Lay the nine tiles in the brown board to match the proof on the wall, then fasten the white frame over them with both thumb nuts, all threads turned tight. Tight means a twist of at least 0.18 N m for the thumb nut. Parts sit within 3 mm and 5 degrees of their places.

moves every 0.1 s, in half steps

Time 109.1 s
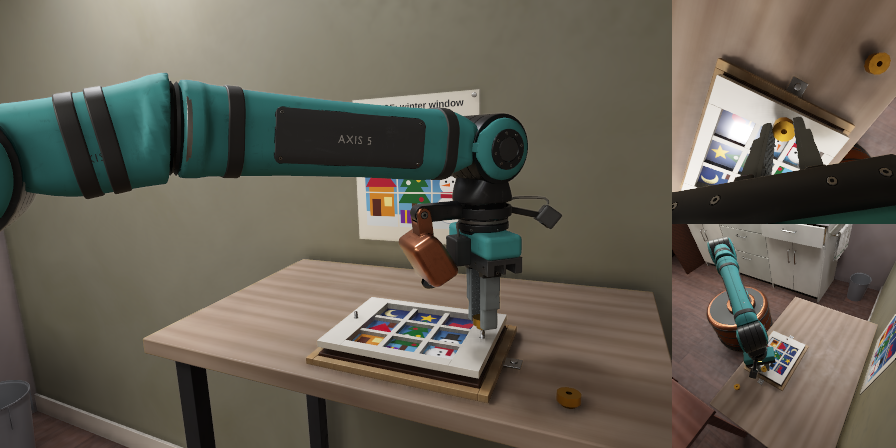C511 R546568399500600500519500402023

R498508498
R496508499
R496510499
R498508500
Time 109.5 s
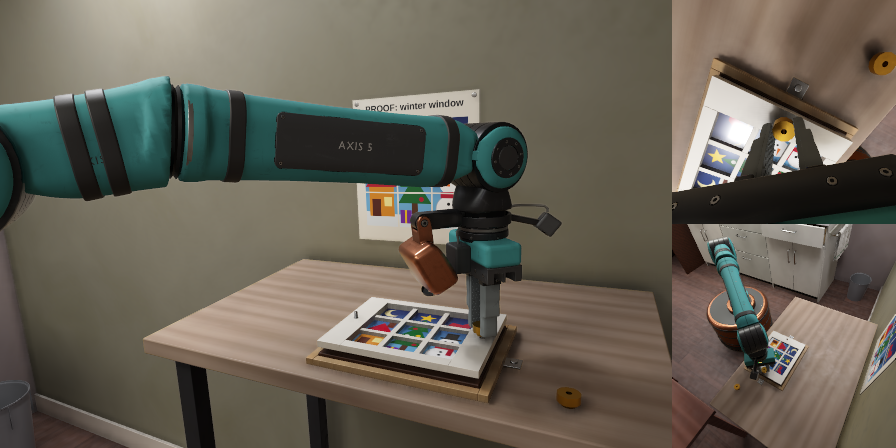C511 R546571399500600500519500402023

R498502500
hold
hold
R498500500500546500500
R498500500500592498500
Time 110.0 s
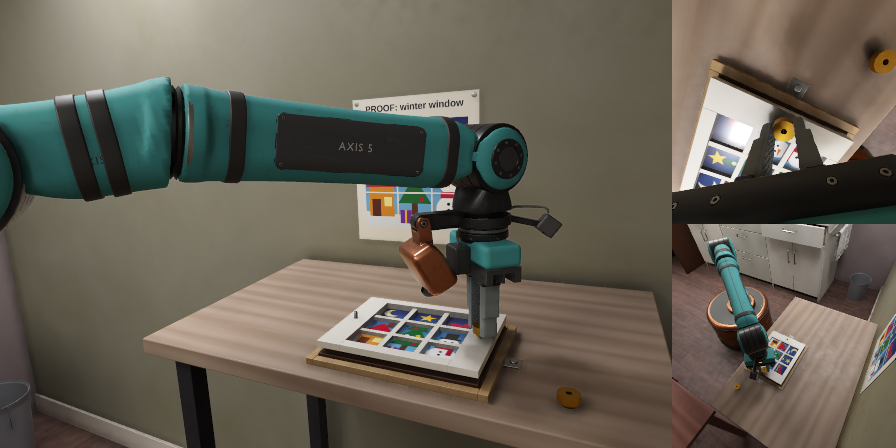C511 R546571399500600500511500401023

R498500500500622498500
R498500500500626500500
R498500499500628500500
R499500498500628500500
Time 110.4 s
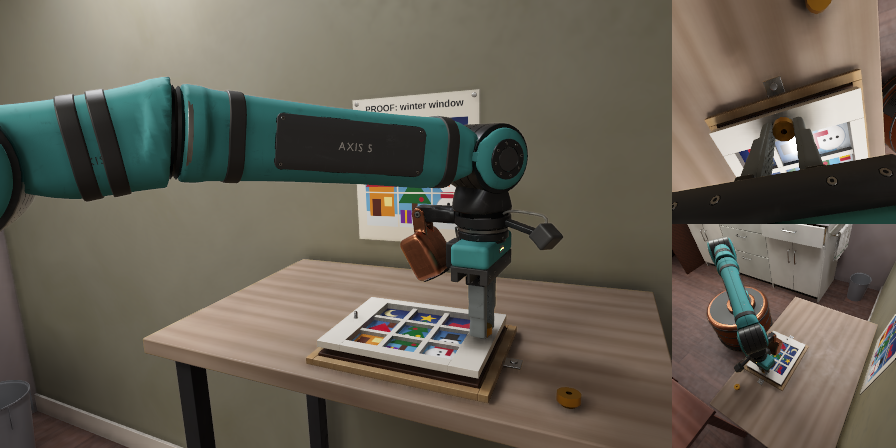C511 R546571399500600500435500424023

R499500498500628500500
R498500499500626500500
R498500499500626500500
R498500500500628500500
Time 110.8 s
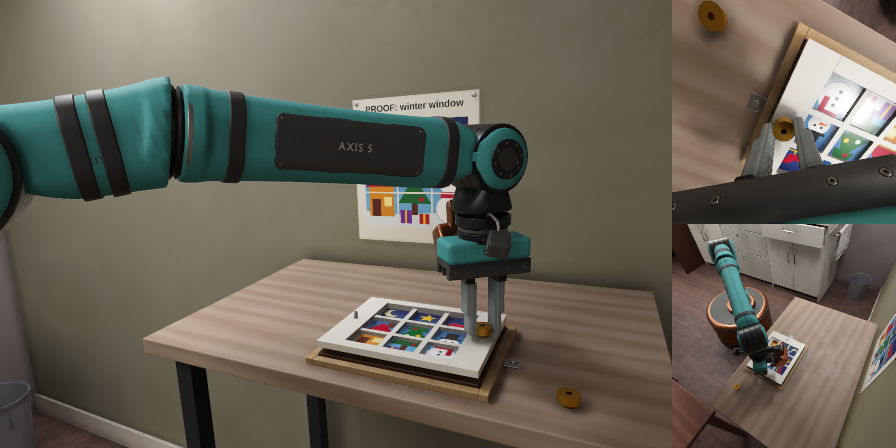C511 R546571399500600500400500496023

R498500500500628500500
R498500498500628500500
R497500499500626500500
R499500498500626500500
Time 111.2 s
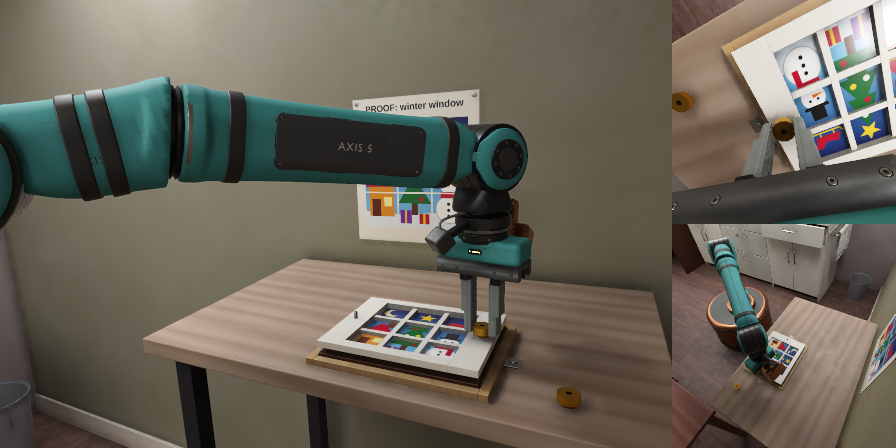C511 R546571399500600500431500572023

R499500499500628500500
R498500499500628500500
R498500499500628500500
R498500500500628500500
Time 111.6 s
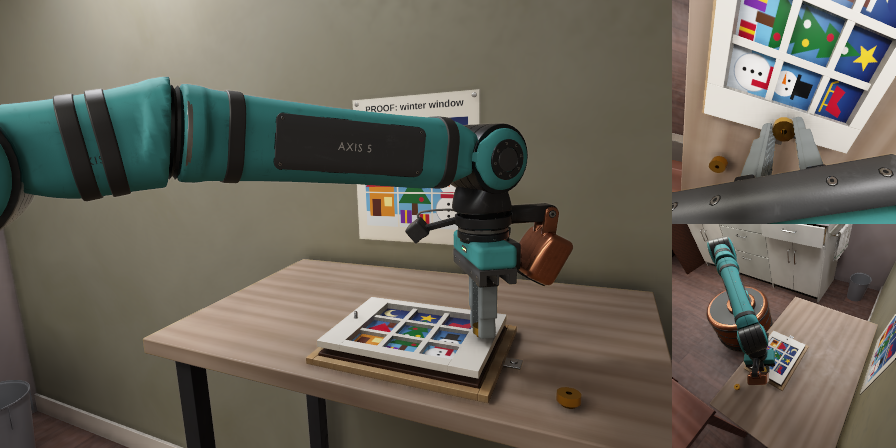C511 R546571399500600500507500600023

R498500500500628500500
R498500499500626500500
R497500499500626500500
R497500500500628500500
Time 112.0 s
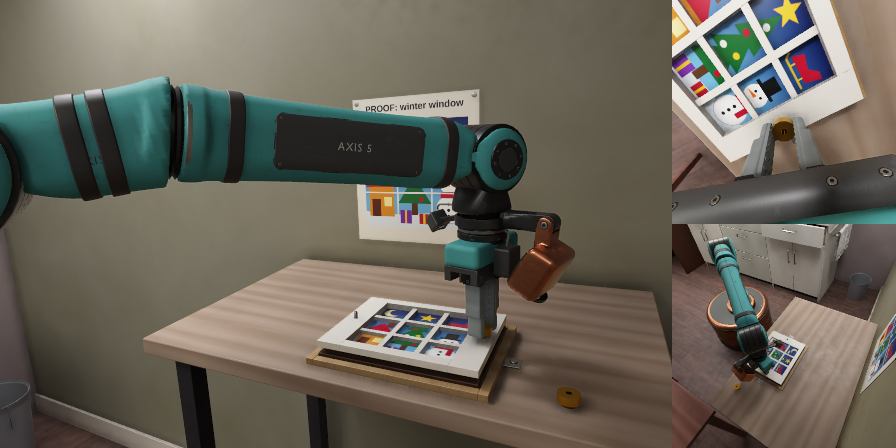C511 R546571399500600500578500562023

R498500499500628500500
R498500499500628500500
R498500500500626500500
R498500500500626500500
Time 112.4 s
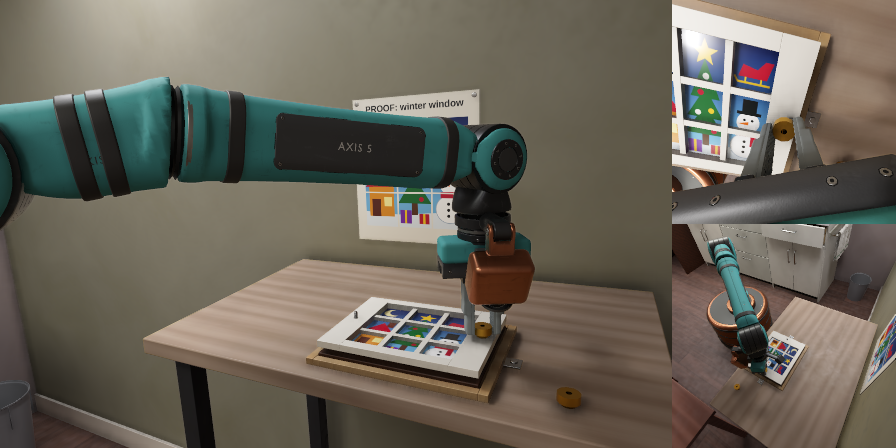C511 R546571399500600500599500483023

R498500500500628500500
R497500499500620500500
R499500498502582499500
R499500499
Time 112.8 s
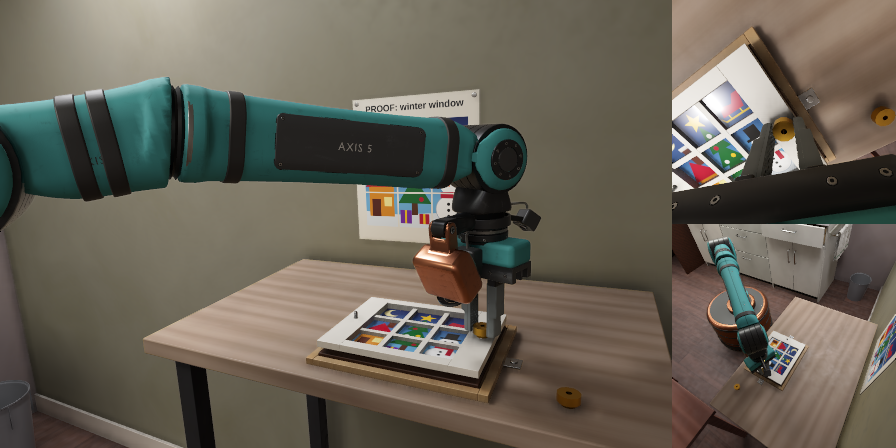C511 R546571399500600500562500421023

hold
R498500499500502500500
hold
hold
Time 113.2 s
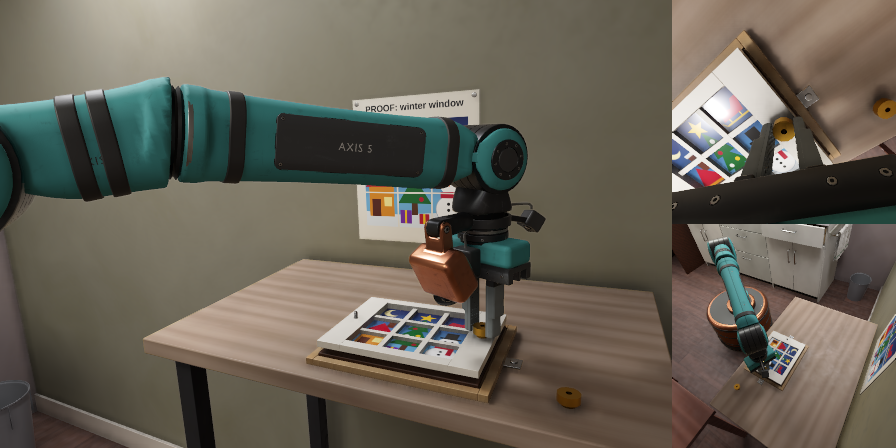C511 R546571399500600500558500419023

R498496499
hold
hold
hold
R498496499500500500510
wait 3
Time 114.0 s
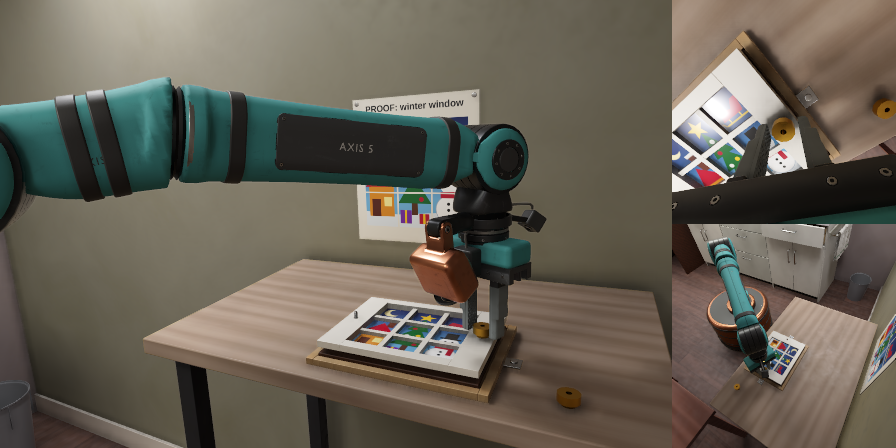C511 R546571399500600500558500419033

R496498499500482500500
R497500500500440500500
R498500499501400498500
R499498499501380499500
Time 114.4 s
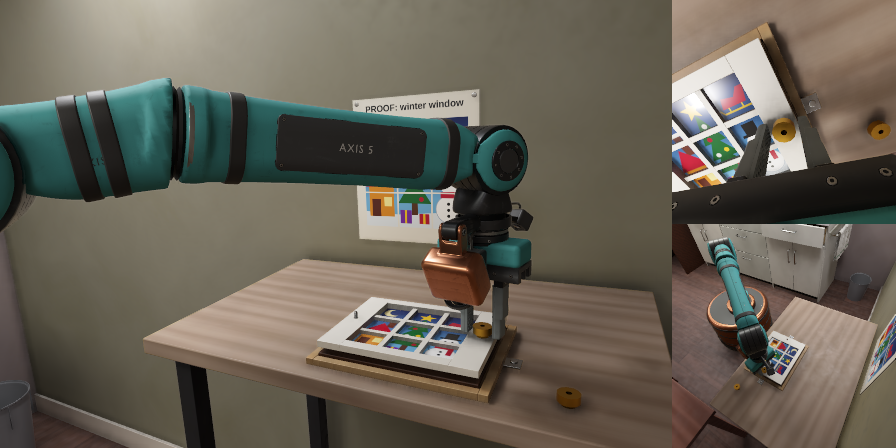C511 R546572399500600500582500443033

R497496500500374500500
R497496499500374500500
R498498500500374498500
R498496498500374498500
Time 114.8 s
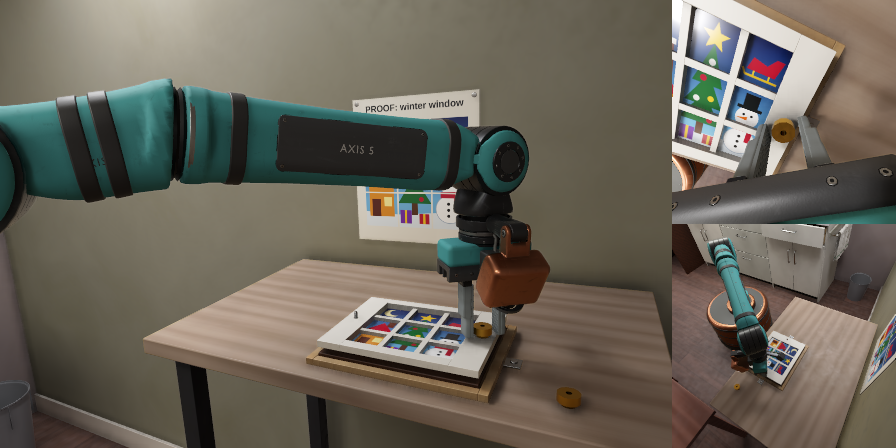C511 R546572399500600500598500522033

R496494499500374498500
R496496498500374500500
R498496499500374500500
R497496500500374500500
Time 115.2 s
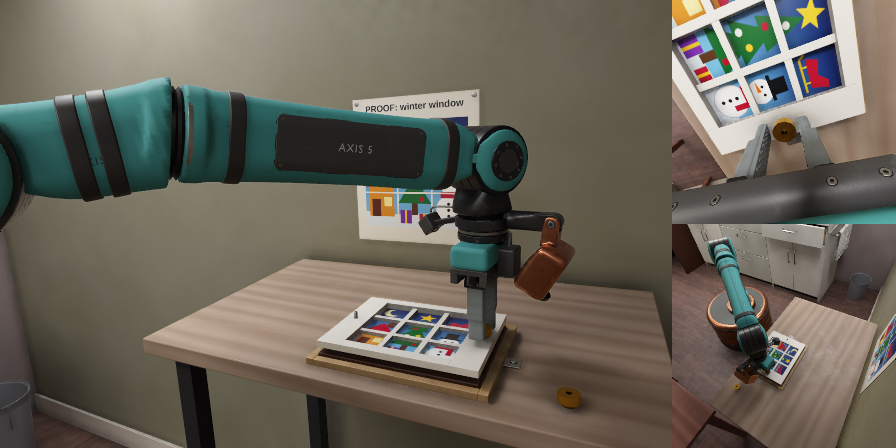C511 R546571399500600500549500587033

R497496499500374500500
R497496499500374500500
R498496498500374500500
R498496500502374498500
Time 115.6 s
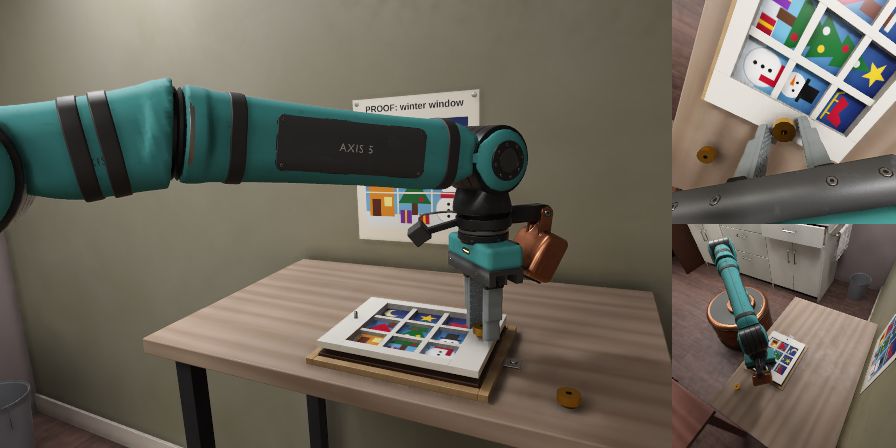C511 R546571399500600499468500595033

R496496499503374499500
R497496498500374500500
R499496499500374500500
R498496501500374500500
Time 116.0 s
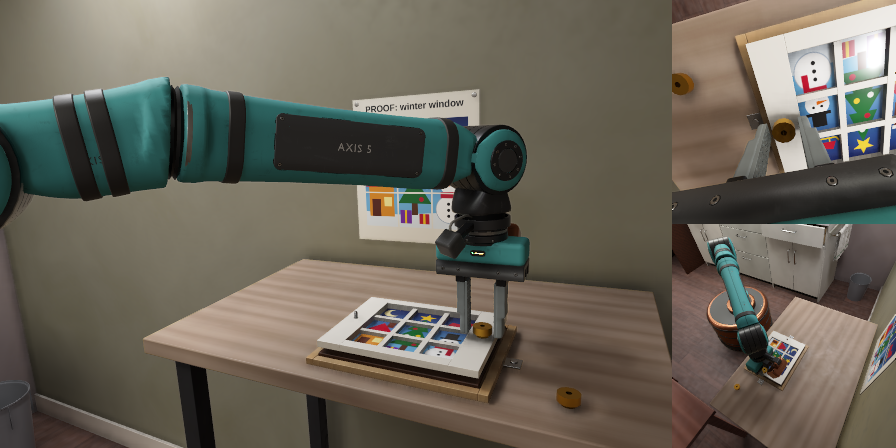C511 R546571399500600500408500540033

R497496499500374500500
R498496498500374500500
R498496498500374500500
R498496500500374500500
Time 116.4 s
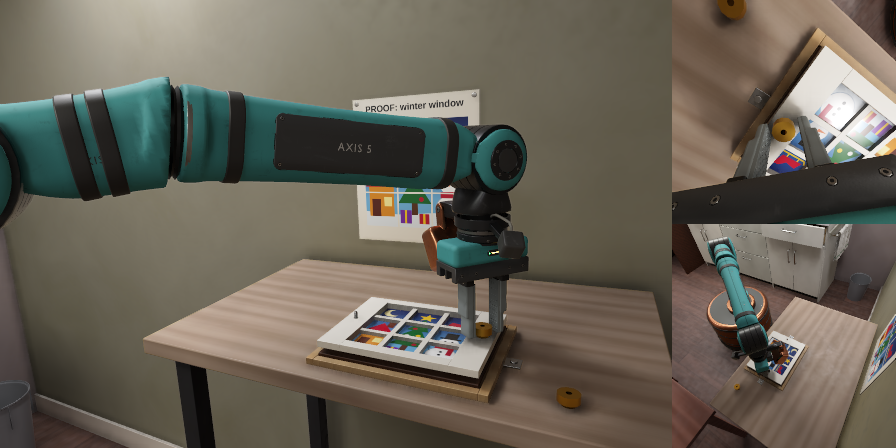C511 R546571399500600500409500459033

R498496499500374500500
R497496500500374500500
R497496500500376500500
R497496499500376500500
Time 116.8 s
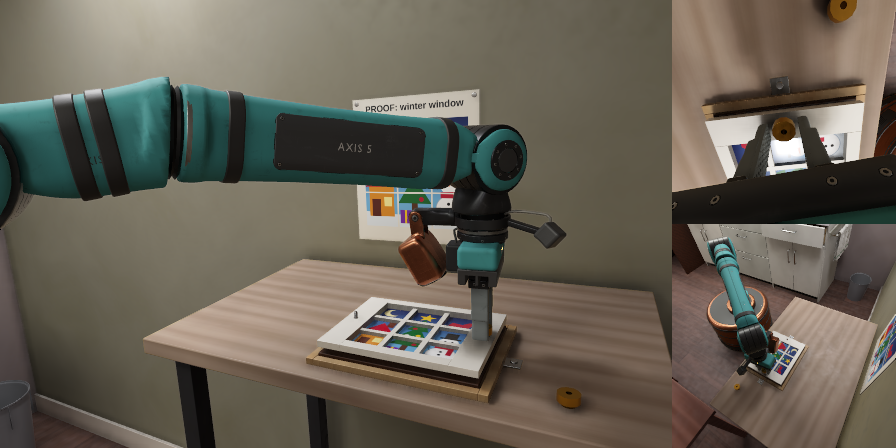C511 R546571400500600500469500405033

R497496499500392500500
R498496498500434500500
R498496498500474500500
hold
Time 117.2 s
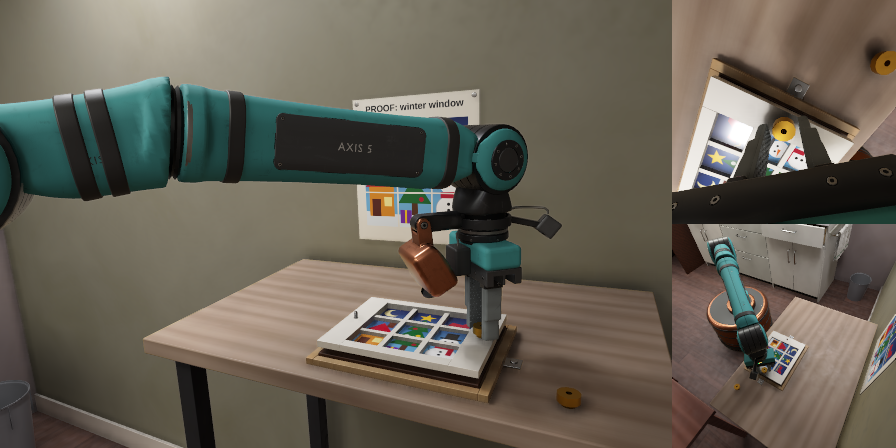C511 R546571399500600501519501402033

R498496500498500500483
hold
hold
hold
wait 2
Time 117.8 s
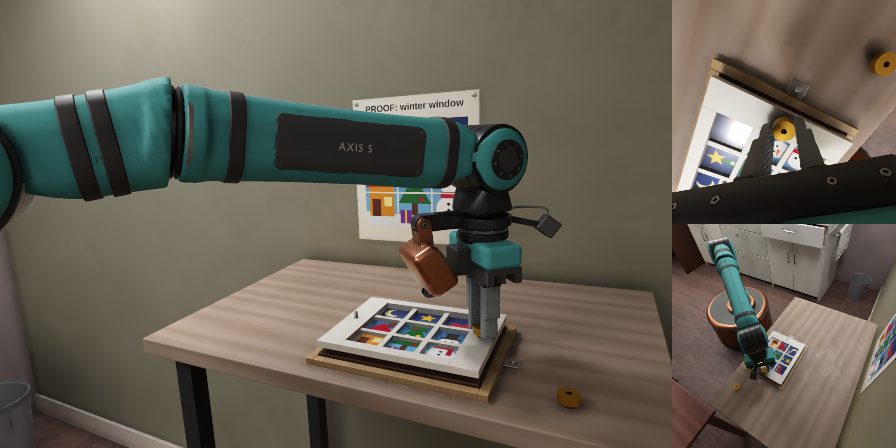C511 R546571399500600500519500402025

R496496499500546500500
R496496499500592500500
R496496500500622500500
R498496498500626500500
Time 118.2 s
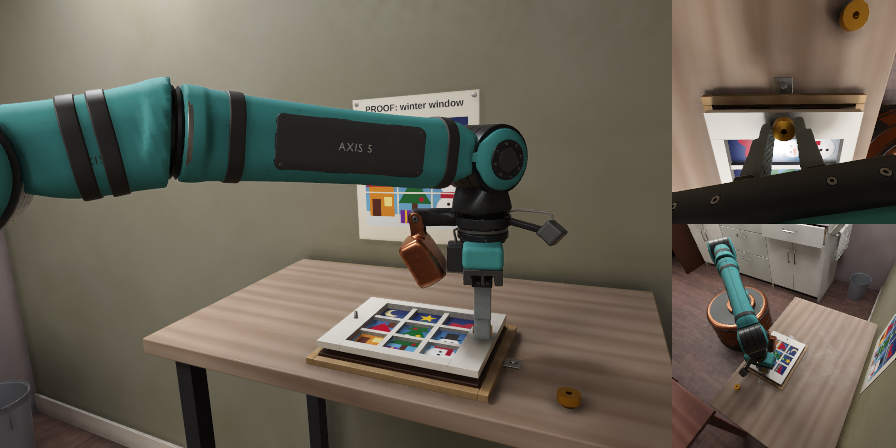C511 R546571399500600500461500408025

R498496499500626500500
R497496499500626500500
R497496500500626500500
R497496500500626500500
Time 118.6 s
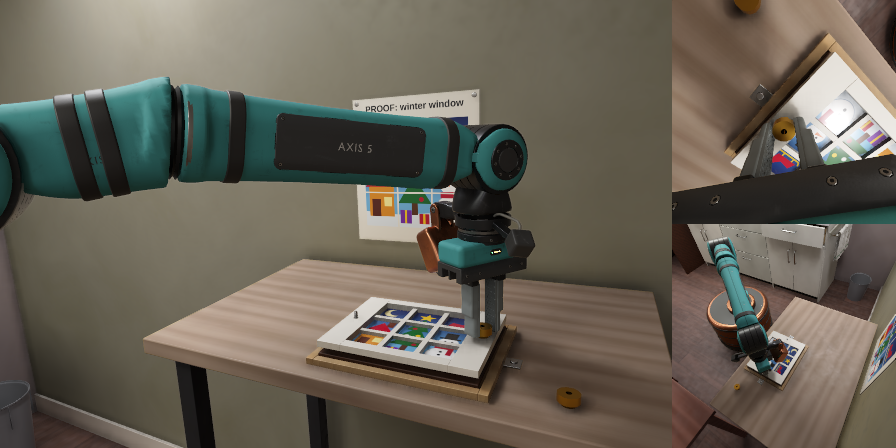C511 R546571399500600500406500467025

R496496498500626500500
R496496499500626500500
R496496498500626500500
R498496498500626500500
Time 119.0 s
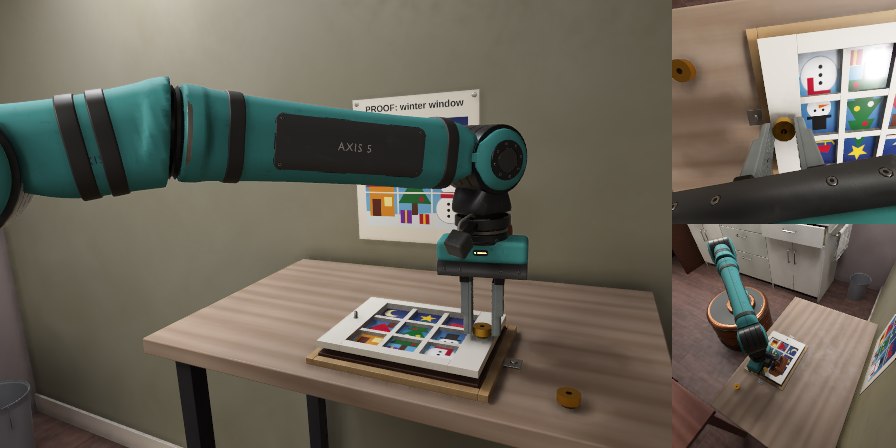C511 R546571399500600500412500548025

R497496499500626500500
R497496499500626500500
R497496500500626500500
R498496499500626500500
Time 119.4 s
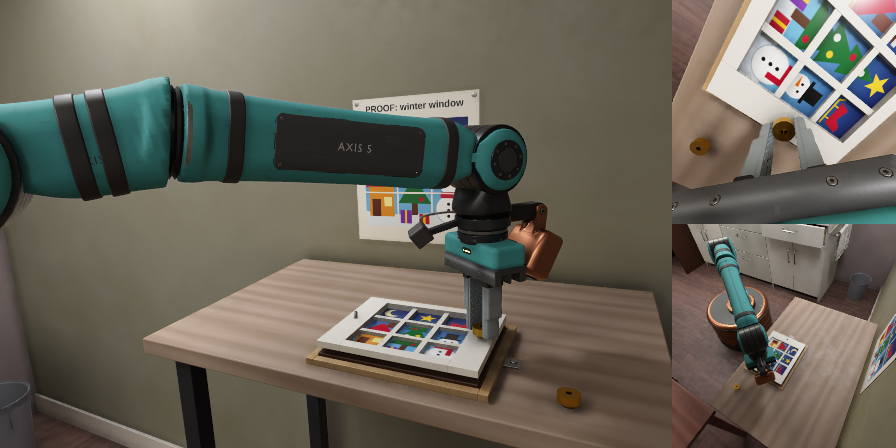C511 R546571399500600500476500597025

R496496499500626500500
R496496499500626500500
R498496500500626500500
R498496499500626500500
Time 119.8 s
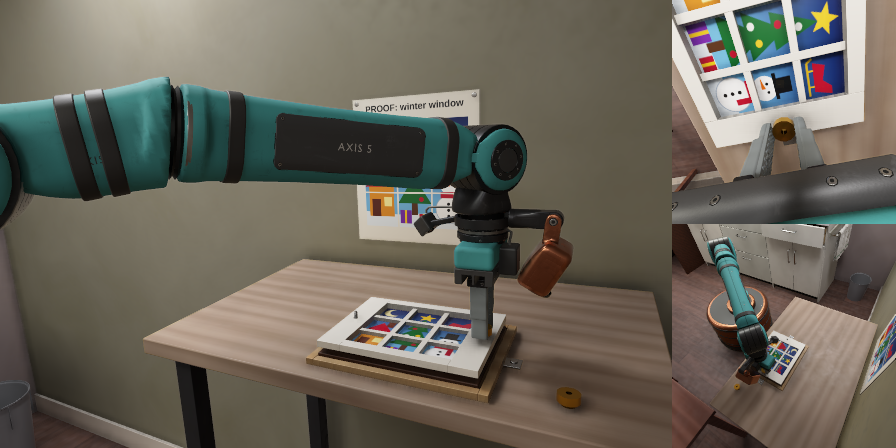C511 R546571399500600500556500583025

R497496499500626500500
R497496500500626500500
R497496500500626500500
R498496499500626500500
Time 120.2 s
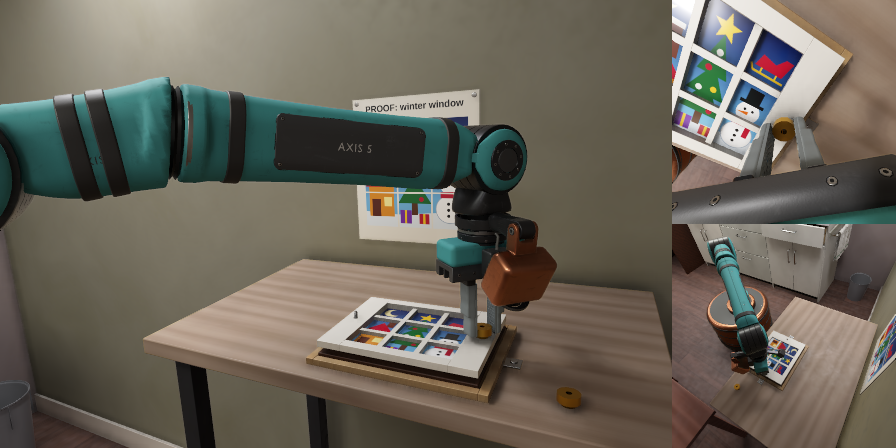C511 R546571399500600500599500514025

R498496500500626500500
R498496500500626500500
R498496498500626500500
R497496499500618500500
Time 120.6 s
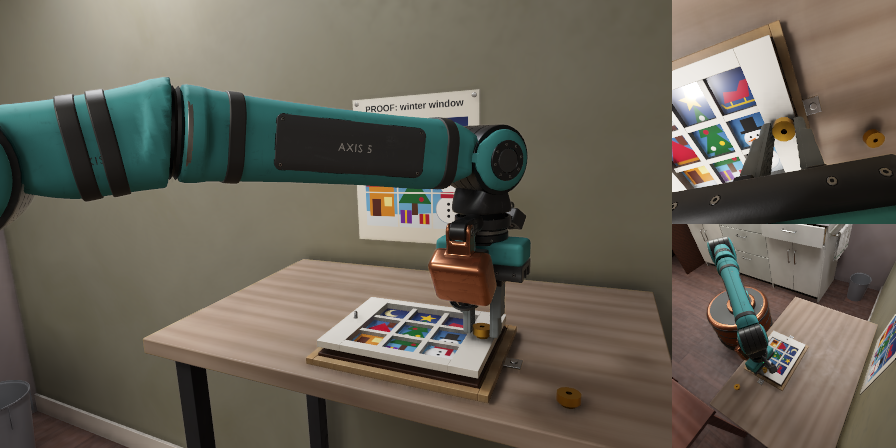C511 R546571399500600500577500436025

R497496499500580500500
hold
hold
hold
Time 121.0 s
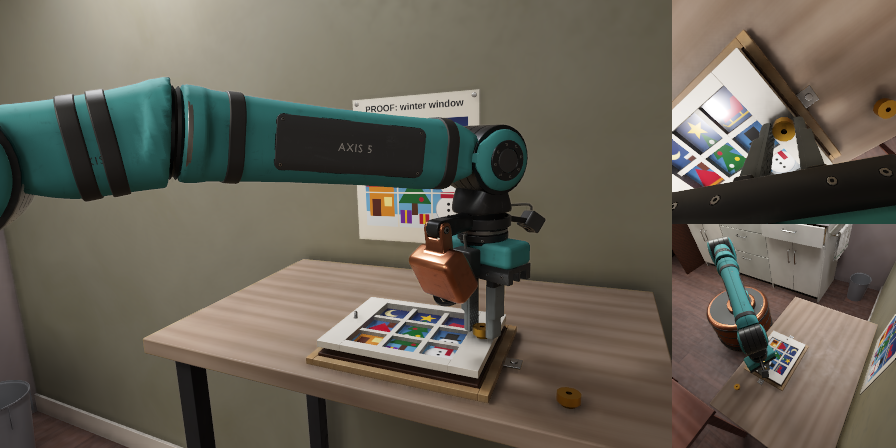C511 R546571399500600500559500419025

R498496499500500500510
R498496499500500500508
hold
hold
R496498499501492498500
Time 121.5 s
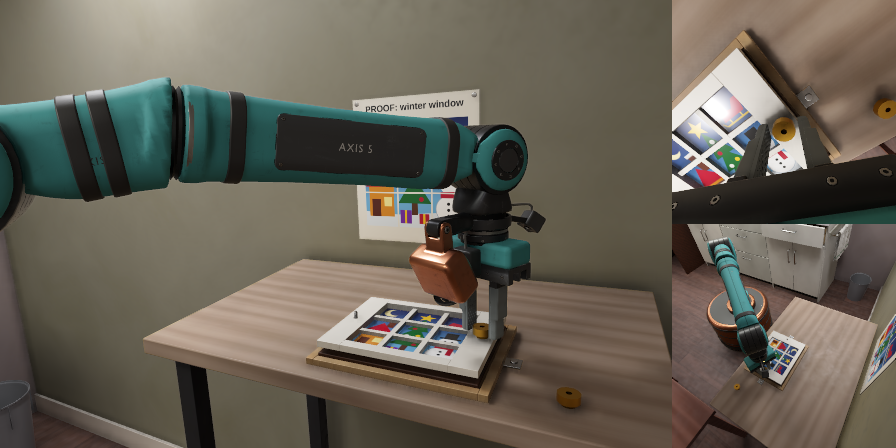C511 R546571399500600500559500419033

R496496499501454498500
R498496499500410500500
R499496499500382500500
R499498498500376500500
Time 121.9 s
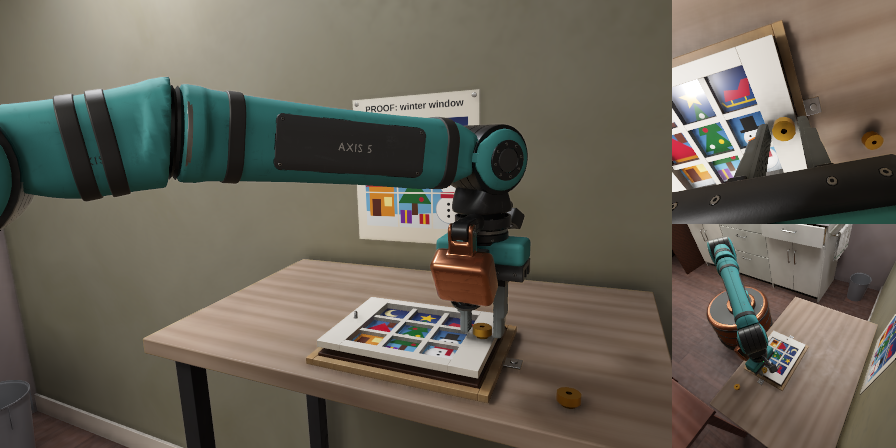C511 R546571399500600500589500455033

R497496499499374498500
R498496499499374498500
R496496500500374500500
R496496499500374500500
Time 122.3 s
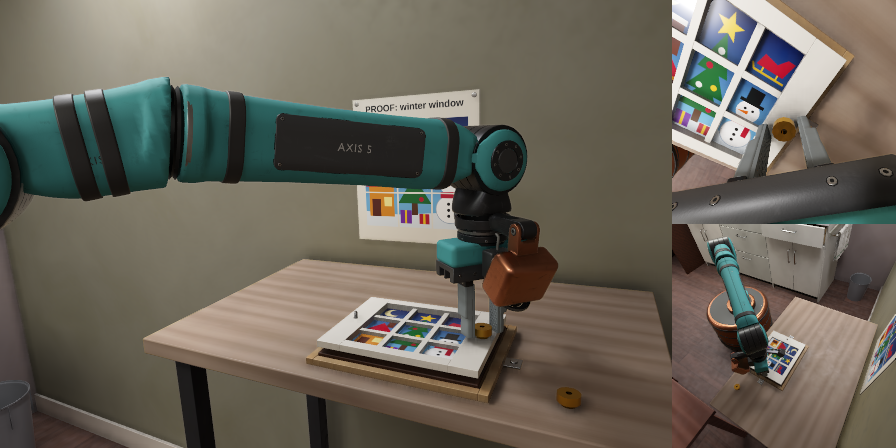C511 R546571399500600500593500536033

R498496499500374500500
R498496499501374498500
R499496499501374499500
R497496499500374500500
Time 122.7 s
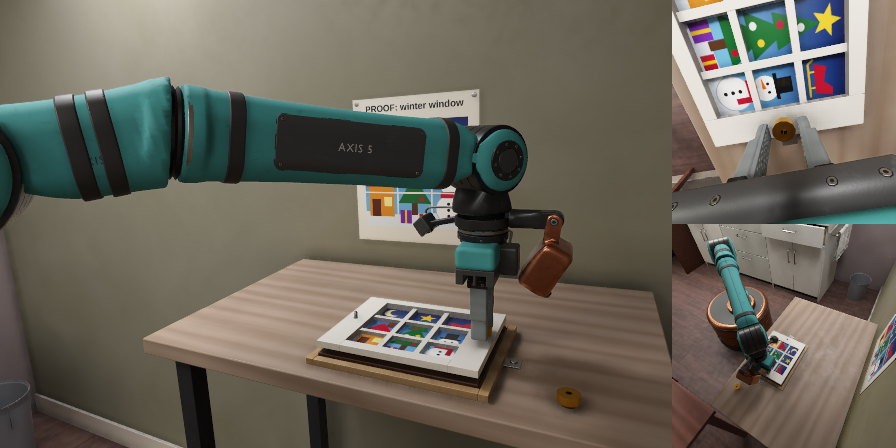C511 R546571399500600500536500593033

R497496499500374500500
R498498498500374500500
R498496498500374498500
R498496499501374498500
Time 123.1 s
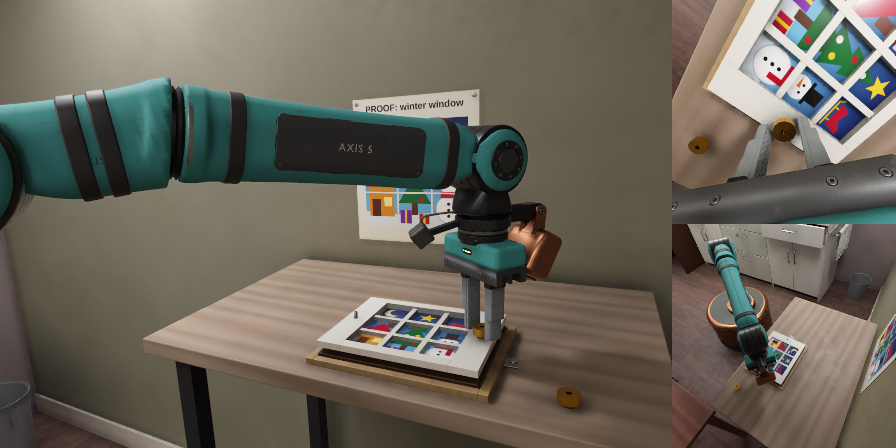C511 R546571399500600500455500589033

R497496501500374500500
R497498500500374500500
R497498500500374500500
R496496497500374500500
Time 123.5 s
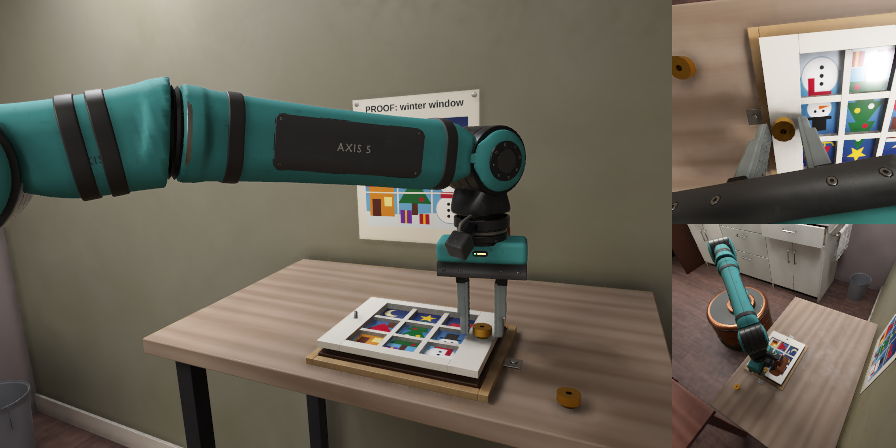C511 R546571400501600500403501526033

R498496499500374500500
R498496498500374500500
R498496500500376500500
R498496499499376502500
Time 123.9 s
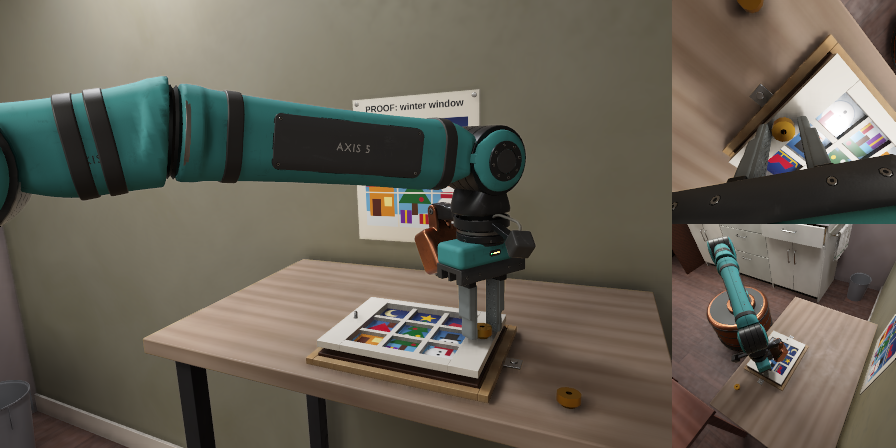C511 R546571399501600500416501446033

R498496499499374502500
R499496499500374500500
R497496499500374500500
R497496499500382500500
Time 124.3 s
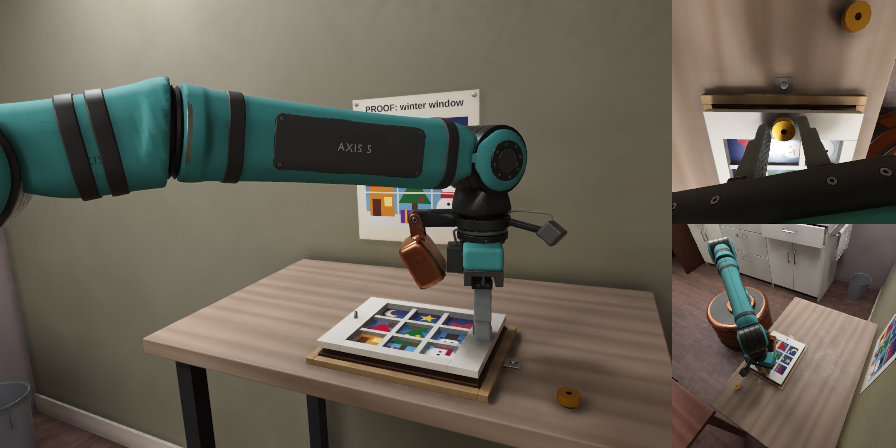C511 R546571399500600500483500401033

R498498498500420500500
R498496498500464500500
hold
R498496500500500500484
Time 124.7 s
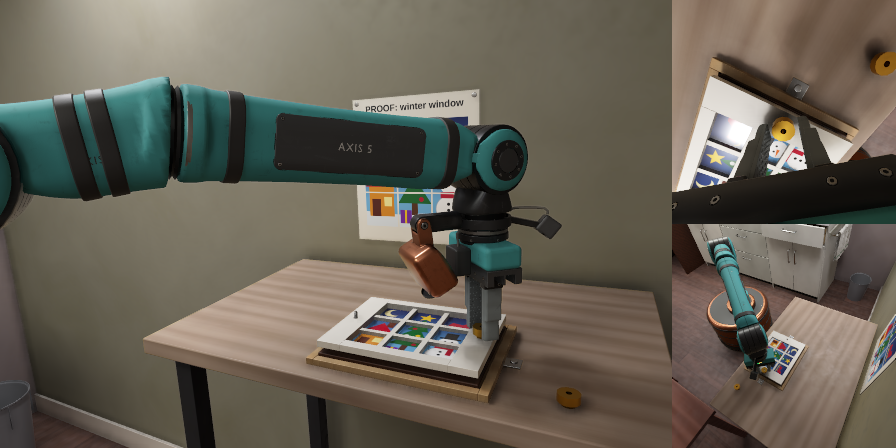C511 R546571399500600500519500402033

hold
hold
hold
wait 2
R498498500500546500490
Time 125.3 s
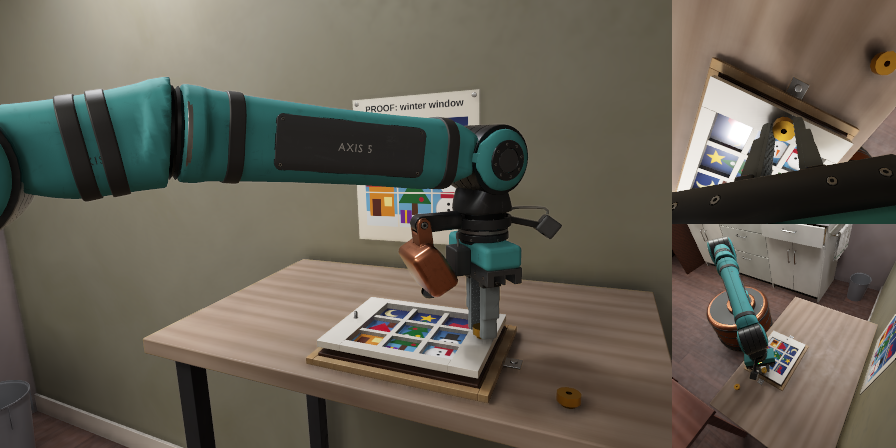C511 R546571399500600500519500402023

R498498500500592500500
R498498500500622500500
R498498498500626500500
R498498499500626500500
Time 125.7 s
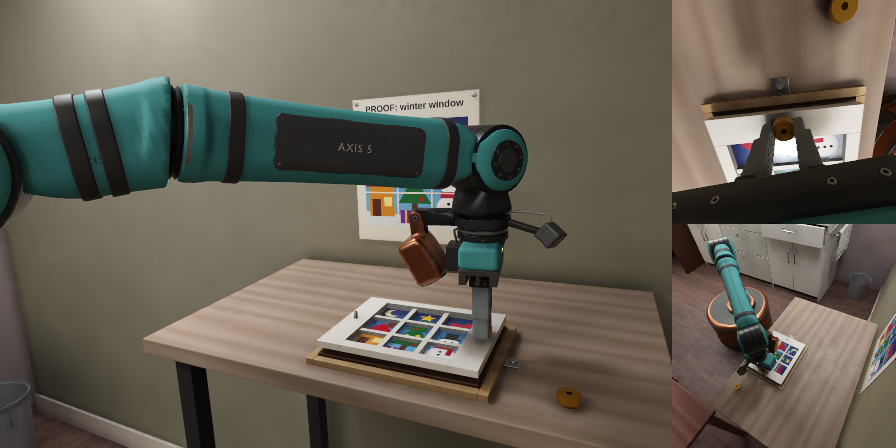C511 R546571399500600500452500412023

R497498499500626500500
R497498500500626500500
R498498499500626500500
R496498498500626500500
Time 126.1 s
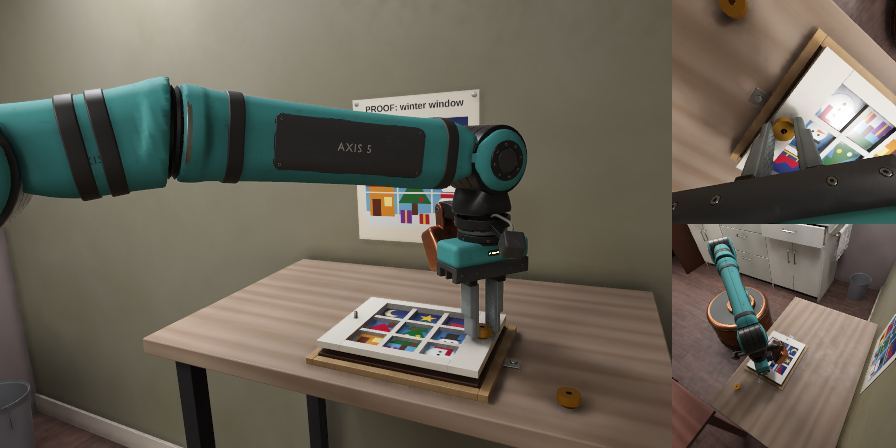C511 R546571399500600500403500477023

R496498499500626500500
R496498498500626500500
R498498498500626500500
R497498499500626500500
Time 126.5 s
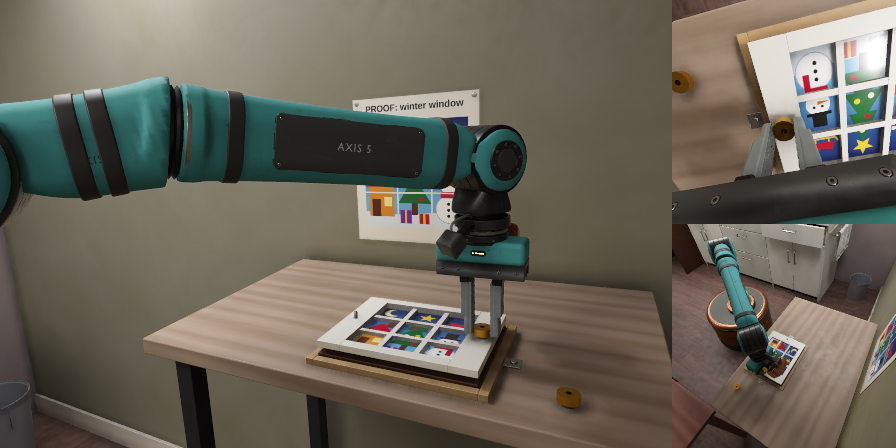C511 R546571399500600500418500557023

R497498499500626500500
R497498500500626500500
R497498498500626500500
R496498499500626500500
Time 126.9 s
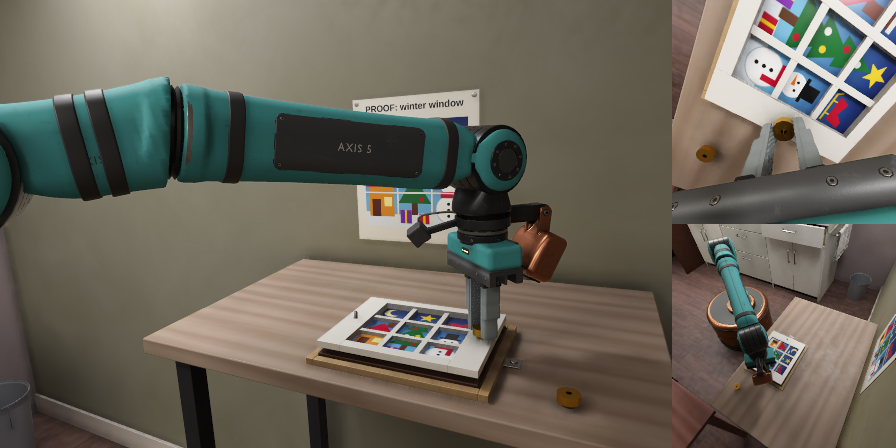C511 R546571399500600500487500599023

R496498499500626500500
R496498498500626500500
R498498499502626499500
R497498499502626499500
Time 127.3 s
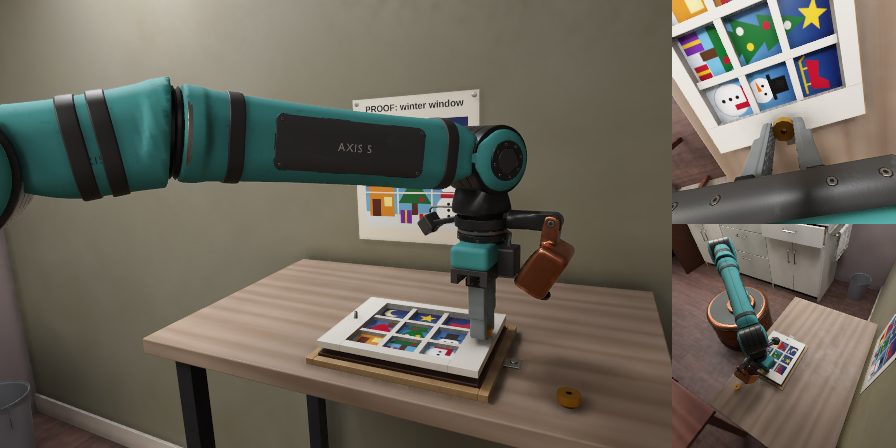C511 R546571399500600500565500576023

R497498500500626500500
R497498500500626500500
R498498499501624498500
R498498500500624500500
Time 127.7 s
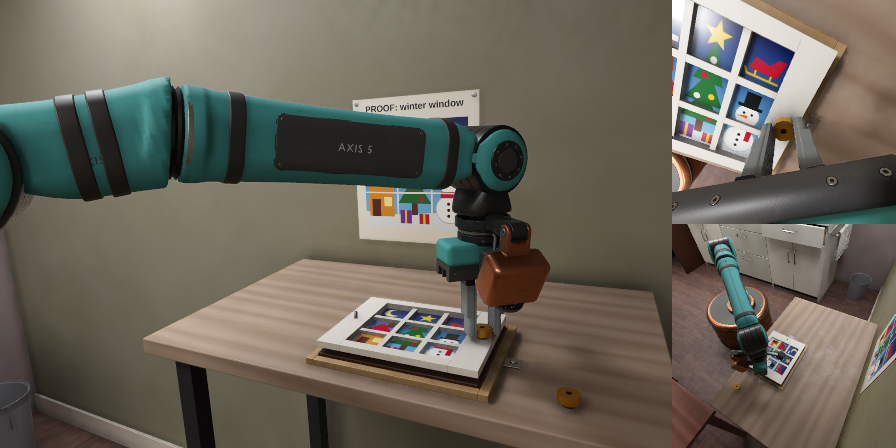C511 R546571399500600500600500503023

R498498500500626500500
R498498500500626500500
R497498499500618500500
R497498499500580500500
